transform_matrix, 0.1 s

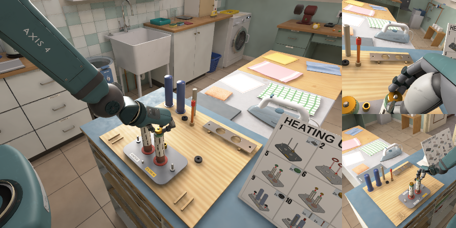R 494 -23 187, 25 33 -91, 81 -59 1, 16, tips 12 29 124, 25 57 125, 7 63 125. Base. Camera 204 -392 592, 55 58 -60, 72 -69 -2
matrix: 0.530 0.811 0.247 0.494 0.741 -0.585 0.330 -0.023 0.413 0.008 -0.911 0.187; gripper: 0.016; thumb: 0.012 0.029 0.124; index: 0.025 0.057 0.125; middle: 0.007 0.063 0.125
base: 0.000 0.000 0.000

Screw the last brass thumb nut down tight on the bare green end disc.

matrix: 0.481 0.859 0.173 0.493 0.811 -0.512 0.282 -0.023 0.331 0.004 -0.944 0.185; gripper: 0.020; thumb: 0.012 0.026 0.124; index: 0.025 0.060 0.125; middle: 0.006 0.066 0.125
